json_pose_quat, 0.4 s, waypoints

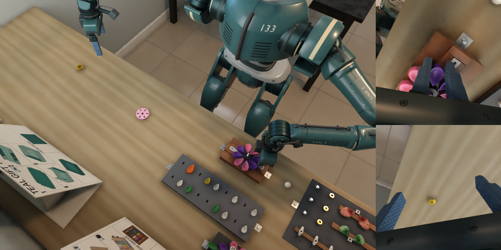R 360 -481 216, 1 0 -100, 76 65 1, 110. L 338 252 47, 0 0 -100, 92 40 0, 21. Base. Camera 806 255 962, -40 -29 -87, -59 81 1
{"right": {"position": [0.360, -0.481, 0.216], "rotation": [0.006, 0.420, 0.908, 0.001], "gripper": 0.110}, "left": {"position": [0.338, 0.252, 0.047], "rotation": [0.001, 0.548, 0.836, -0.001], "gripper": 0.021}, "base": [0.000, 0.000, 0.000]}

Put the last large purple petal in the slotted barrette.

{"left": {"gripper": 0.036}}
